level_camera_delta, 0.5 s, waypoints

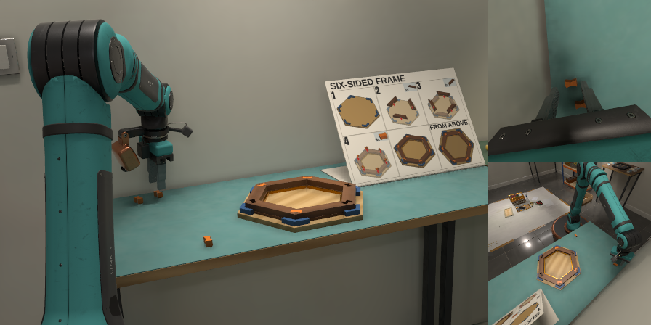R -257 410 1375, -9 99 13, 54 15 -83, 42. Camera 455, -2 26 96, 100 6 0

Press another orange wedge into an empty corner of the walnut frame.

R501521501
